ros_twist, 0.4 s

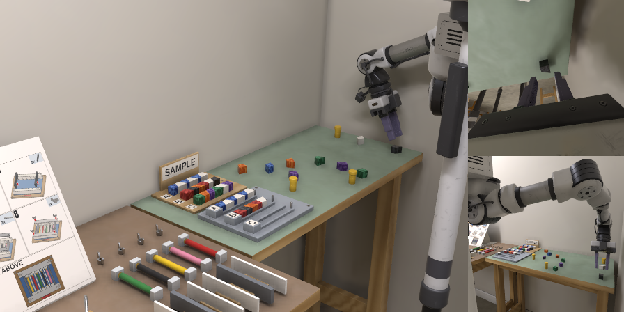R 650 -299 57, -41 -13 -90, 30 -95 1, 35. Base. Camera -589 1162 701, 76 -54 -36, -57 -82 1

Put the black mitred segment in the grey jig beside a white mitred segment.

twist: {linear: {x: 0.000, y: 0.004, z: -0.058}, angular: {x: 0.00, y: 0.00, z: 0.00}}
gripper: {position: 0.035}
cmd_vel: {linear: {x: 0.000, y: 0.000}, angular: {z: 0.000}}
